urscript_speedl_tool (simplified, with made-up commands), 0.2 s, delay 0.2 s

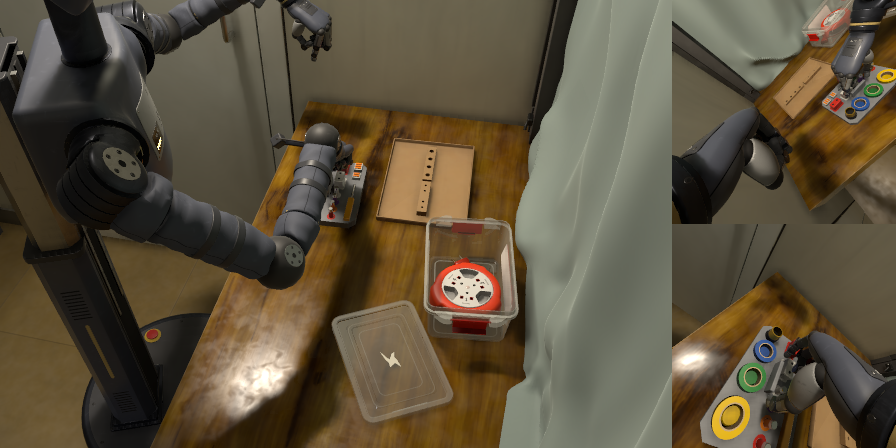R -54 1070 1193, 0 100 0, 18 0 98, 46, tips 15 5 124, 15 88 125, 6 44 74, -10 40 66, -21 39 60. L -85 900 1446, 0 100 0, -90 0 44, 0, tips 21 -44 80, 17 -47 124, 6 -43 75, -10 -40 66, -22 -38 60. Base. Camera 1123, -3 72 70, 100 4 0

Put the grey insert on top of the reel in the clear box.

right: speedl(in_tool([-0.002, 0.001, 0.006, 0.00, 0.00, 0.00]), a=5)
right: rq_move(133)
right: set_thumb([0.000, 0.000, 0.000])
right: set_index([0.000, 0.000, 0.000])
right: set_middle([0.000, 0.000, 0.000])
right: set_ring([0.000, 0.000, 0.000])
right: set_little([0.000, 0.000, 0.000])
left: speedl(in_tool([0.000, 0.000, 0.000, 0.00, 0.00, 0.00]), a=5)
left: rq_move(255)
left: set_thumb([0.000, 0.000, 0.000])
left: set_index([0.000, 0.000, 0.000])
left: set_middle([0.000, 0.000, 0.000])
left: set_ring([0.000, 0.000, 0.000])
left: set_little([0.000, 0.000, 0.000])
set_base([0.000, 0.000, 0.00])
